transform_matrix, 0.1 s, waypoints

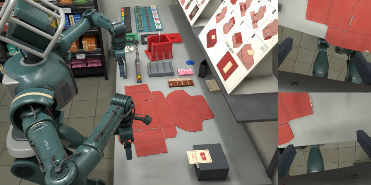R 348 -269 119, 2 0 -100, 2 -100 0, 110. L 372 187 172, 0 0 -100, 0 -100 0, 110. Base. Camera 325 -922 889, 9 78 -62, 99 -15 -4
right matrix: 1.000 0.015 0.018 0.348 0.015 -1.000 0.004 -0.269 0.018 -0.004 -1.000 0.119; gripper: 0.110
left matrix: 1.000 -0.001 -0.001 0.372 -0.001 -1.000 -0.002 0.187 -0.001 0.002 -1.000 0.172; gripper: 0.110
base: 0.000 0.000 0.000

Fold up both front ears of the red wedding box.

right matrix: 1.000 0.015 0.014 0.346 0.015 -1.000 0.001 -0.270 0.014 -0.001 -1.000 0.119
